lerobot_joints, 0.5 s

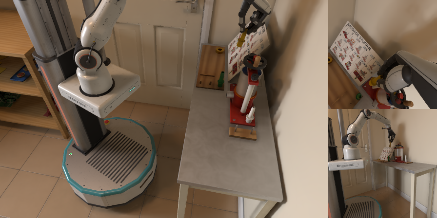R joints -44 29 64 -17 66 -15, 567 521 1081, -10 -5 -99, 74 66 -11, 8, tips 22 51 176, 34 84 178, 9 78 177, -14 61 80, -31 59 72. Torso joints 457. Base. Camera 827 -538 1594, -40 58 -71, 83 56 -1
{"j1.pos": -43.7, "j2.pos": 29.1, "j3.pos": 63.8, "j4.pos": -17.4, "j5.pos": 65.7, "j6.pos": -15.4, "grip.pos": 6, "thumb_x.pos": 21.6, "thumb_y.pos": 51.3, "thumb_z.pos": 176.3, "index_x.pos": 33.9, "index_y.pos": 83.6, "index_z.pos": 178.1, "middle_x.pos": 8.6, "middle_y.pos": 78.3, "middle_z.pos": 177.0, "ring_x.pos": -14.1, "ring_y.pos": 60.8, "ring_z.pos": 79.6, "little_x.pos": -31.4, "little_y.pos": 59.1, "little_z.pos": 72.5, "t1.pos": 456.9, "forward.pos": 0.0, "left.pos": 0.0, "turn_left.pos": 0.0}

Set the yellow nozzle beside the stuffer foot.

{"j1.pos": -42.4, "j2.pos": 45.4, "j3.pos": 45.3, "j4.pos": -27.6, "j5.pos": 71.8, "j6.pos": -1.4, "grip.pos": 0, "thumb_x.pos": 22.3, "thumb_y.pos": 58.7, "thumb_z.pos": 174.3, "index_x.pos": 32.5, "index_y.pos": 78.3, "index_z.pos": 176.9, "middle_x.pos": 8.6, "middle_y.pos": 77.1, "middle_z.pos": 176.1, "ring_x.pos": -14.9, "ring_y.pos": 59.5, "ring_z.pos": 82.6, "little_x.pos": -30.4, "little_y.pos": 57.1, "little_z.pos": 76.1, "t1.pos": 456.9, "forward.pos": 0.0, "left.pos": -0.1, "turn_left.pos": 0.0}
